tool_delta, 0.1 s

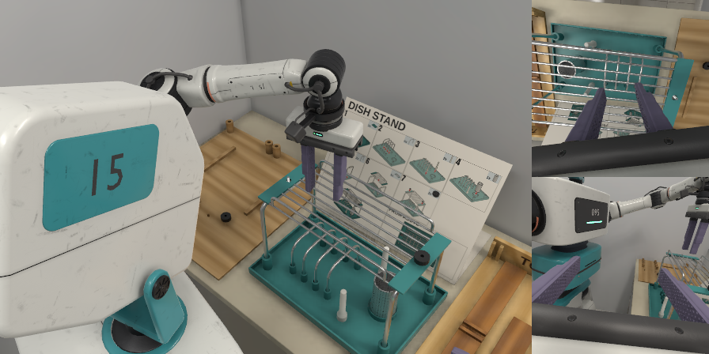R 183 664 280, -82 7 57, 57 2 82, 128. L 68 691 708, 1 100 0, -87 1 50, 48. Base. Camera 990, -4 68 73, 100 7 0

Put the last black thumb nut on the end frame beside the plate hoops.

R500500500500500500500 L491551505499501482500
